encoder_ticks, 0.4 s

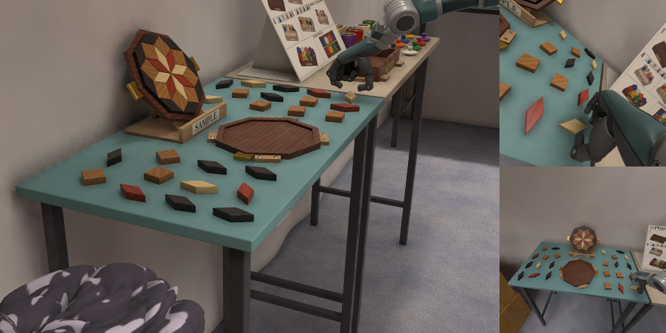R joints 77 77 -93 100 59 -44 44, 550 -386 23, 0 1 -100, 99 -11 0, 24, tips 16 20 106, 17 74 108, 6 44 74, -10 40 66, -22 39 60. Torso joints 646. Base. Camera 157 1147 479, 36 -85 -39, -92 -40 1
2923,2928,990,3188,2719,1543,2544,24,16,20,106,17,74,108,6,44,74,-10,40,66,-22,39,60,646,0,0,2048

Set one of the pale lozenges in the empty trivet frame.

2895,2913,982,3168,2696,1572,2554,24,16,20,106,17,74,108,6,44,74,-10,40,65,-21,39,60,646,0,0,2048
